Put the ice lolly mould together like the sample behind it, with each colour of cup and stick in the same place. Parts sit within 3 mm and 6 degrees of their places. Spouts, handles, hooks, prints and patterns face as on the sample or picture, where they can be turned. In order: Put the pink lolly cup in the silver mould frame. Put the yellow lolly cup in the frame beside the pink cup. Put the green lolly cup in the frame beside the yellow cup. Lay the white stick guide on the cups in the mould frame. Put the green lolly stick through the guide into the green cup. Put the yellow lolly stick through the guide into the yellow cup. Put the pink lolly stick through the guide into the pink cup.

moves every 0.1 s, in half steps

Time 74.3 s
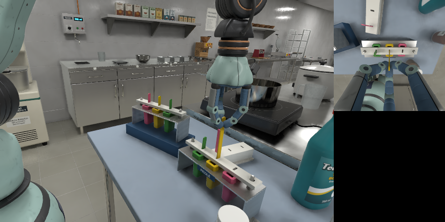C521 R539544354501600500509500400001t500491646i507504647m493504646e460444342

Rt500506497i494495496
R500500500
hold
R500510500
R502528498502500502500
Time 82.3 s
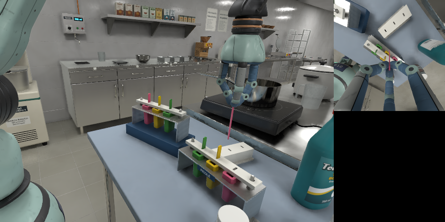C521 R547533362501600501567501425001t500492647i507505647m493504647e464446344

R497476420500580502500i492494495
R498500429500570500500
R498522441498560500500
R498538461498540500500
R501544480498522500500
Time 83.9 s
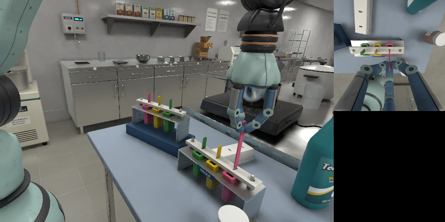C521 R546542344501600501509501400001t500492647i507505647m493504647e465446339

R500500500
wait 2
R500502500
R500504498
R500506498
R500508500
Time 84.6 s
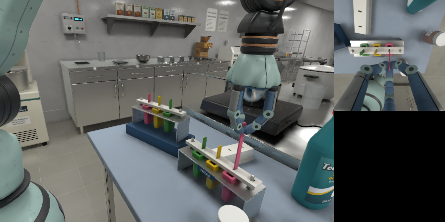C521 R546543344501600501509501400001t500492647i507505647m493504647e465446339

R500510500
R500512500
hold
hold
R500500500
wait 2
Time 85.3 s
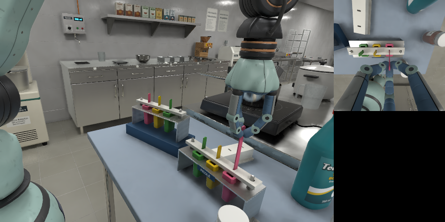C521 R546544344501600501509501400001t500492647i507505647m493504647e466446339

R500514500
R500532498502498500500t501506497i493494495m505496497
R500552498
R502568498
R500566500
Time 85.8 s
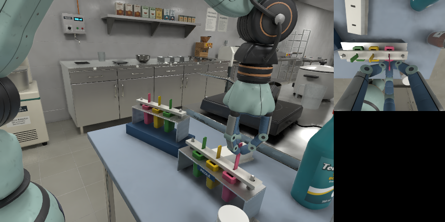C521 R546557344500600501510501400001t500492647i507504647m493504647e470449339

R500554500
R500536500
R500522500
R498510500
hold
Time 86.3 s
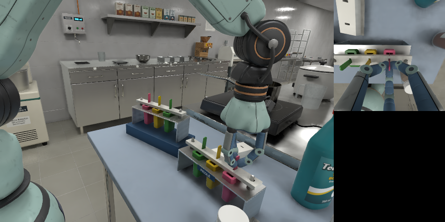C521 R546564344501600501510501400001t500492647i507504646m493504647e473451340

hold
R500500500
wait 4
Rt500503499i497497498m502499499
Rt500501500i499500500m501500500
Rt500498500i502501500m498501500
Rt500496500i503502500m496502500
Rt500494500i505502500m495503500
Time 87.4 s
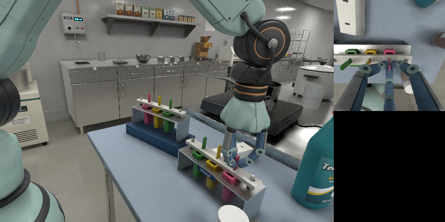C521 R546564344500600501510501400007t500489647i510506647m490506647e473451340

Rt500495500m496502500
Rt500498500i502501500m498501500
hold
R500492500t500496500i504502500m496502500
R500480500
R498460500m497502500
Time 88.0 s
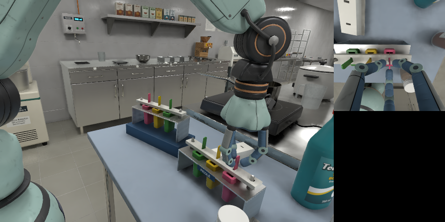C521 R546562344501600501510501400019t500482647i515509647m485508647e472451340

R494436499
R482426497
R464430494
R457444493
R462462496
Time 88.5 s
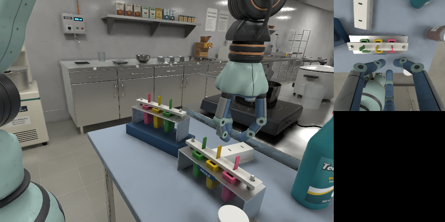C521 R540545342501600502510501400021t500481647i516509647m484509647e460444339

R474476498
R484486497
R492490499
R494494499
hold
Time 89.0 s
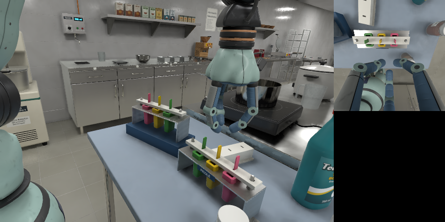C521 R535540342501600502510501400021t500481647i516509647m484509647e455441338

hold
hold
hold
hold
hold
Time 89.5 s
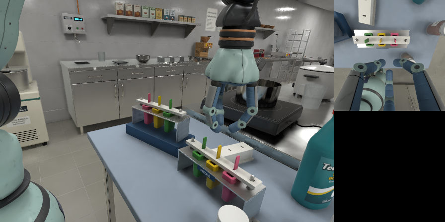C521 R535540342500600501510501400021t500481647i516509647m484509647e455441338

hold
hold
hold
hold
hold
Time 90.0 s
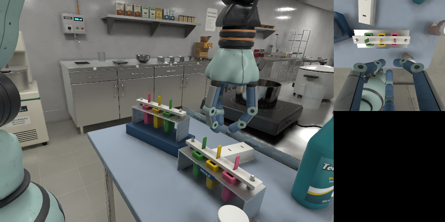C521 R535540342500600501510501400021t500481647i516509647m484509647e455441338

done
